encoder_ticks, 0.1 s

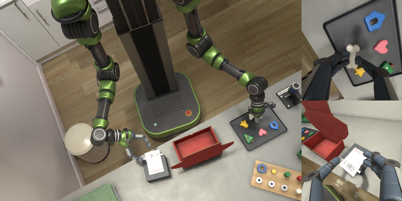R joints 20 -2 101 65 -106 26, 527 -180 995, 65 50 -57, 61 -79 0, 56, tips 0 -37 145, 12 36 146, -12 36 146. L joints 30 3 90 27 -65 126, 496 417 869, 0 8 -100, 96 -29 -3, 12, tips 0 16 145, 12 -13 147, -12 -13 146. Torso joints 742. Base. Camera 905 1 2394, -41 -5 -91, 28 94 -17
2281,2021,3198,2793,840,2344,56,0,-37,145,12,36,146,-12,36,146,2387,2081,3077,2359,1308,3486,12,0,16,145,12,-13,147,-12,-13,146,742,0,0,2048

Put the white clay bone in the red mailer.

2281,2021,3197,2793,840,2343,56,0,-37,145,12,36,146,-12,36,146,2338,2073,3110,2354,1241,3335,0,0,10,144,12,-7,145,-12,-9,145,742,0,0,2048
